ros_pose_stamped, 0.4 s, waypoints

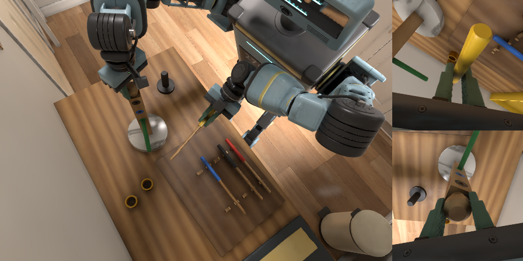R 563 -162 348, 1 2 -100, 98 17 1, 35. L 418 0 192, 65 -9 -76, -15 96 -24, 14. Base. Camera 692 192 925, -29 -24 -93, -73 68 5
right_pose: {position: {x: 0.5630, y: -0.1624, z: 0.3476}, orientation: {x: -0.643, y: -0.766, z: -0.010, w: 0.001}}
right_gripper: {position: 0.0350}
left_pose: {position: {x: 0.4185, y: -0.0005, z: 0.1924}, orientation: {x: -0.112, y: 0.930, z: -0.088, w: 0.338}}
left_gripper: {position: 0.0137}
base: {forward: 0.0000, left: 0.0000, turn_left: 0.000}

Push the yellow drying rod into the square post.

right_pose: {position: {x: 0.5629, y: -0.1624, z: 0.3477}, orientation: {x: -0.642, y: -0.767, z: -0.009, w: 0.001}}
right_gripper: {position: 0.0254}
left_pose: {position: {x: 0.3735, y: -0.0573, z: 0.2295}, orientation: {x: 0.113, y: 0.929, z: -0.173, w: 0.307}}
left_gripper: {position: 0.0000}
